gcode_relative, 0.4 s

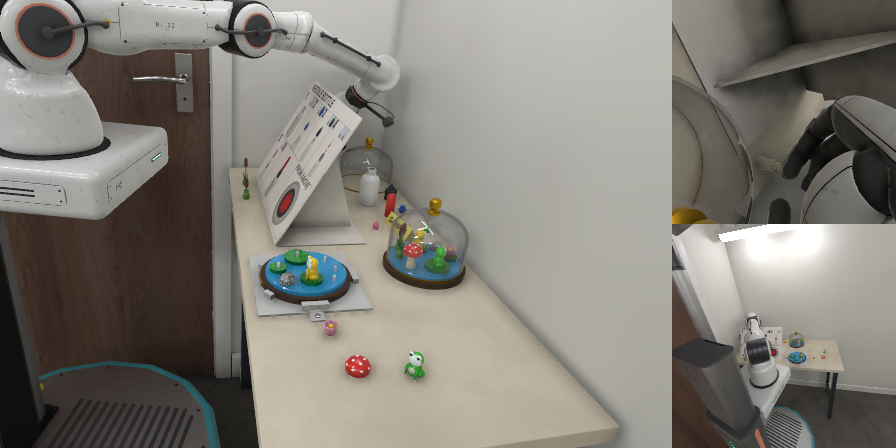R 484 599 833, -8 57 -82, -90 -40 -19, 11, tips 24 43 154, 25 90 157, 8 61 105, -14 57 93, -30 55 84. Base. Camera 520 -749 1233, 2 91 -42, 100 3 9

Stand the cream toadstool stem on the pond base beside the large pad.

G91 G1 X-9.8 Y-3.7 Z-1.9 A-2.5 B-0.5 C1.5 S10.9
